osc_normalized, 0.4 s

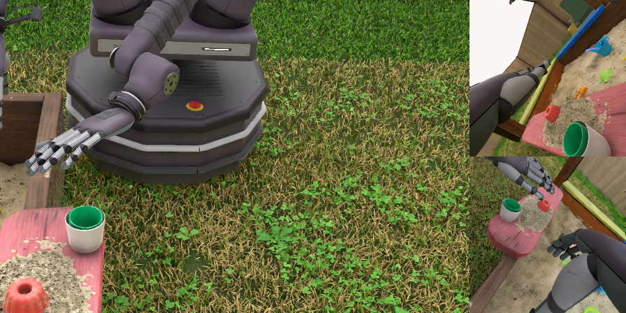R 592 -387 468, 0 0 -100, 100 0 0, 114, tips 15 -24 137, 21 109 141, 4 109 141, -13 110 136, -28 111 118. L 801 -211 432, 50 -18 -85, -47 77 -44, 30, tips 65 -116 83, 27 -157 112, 4 -165 123, -18 -158 114, -42 -132 100. Camera 1827 -153 1204, -81 17 -56, 14 99 10

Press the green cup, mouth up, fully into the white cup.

[0.000, 0.000, 0.000, 0.000, 0.000, 0.000, -1.00, 0.000, 0.000, 0.000, 0.000, 0.000, 0.000, 0.000, 0.000, 0.000, 0.000, 0.000, 0.000, 0.000, 0.000, 0.000, -0.012, 0.041, -0.149, -0.099, 0.048, 0.036, 0.45, -0.018, -0.011, -0.004, 0.000, 0.000, 0.000, 0.000, -0.025, -0.025, 0.000, -0.011, -0.010, 0.006, -0.015, -0.016]
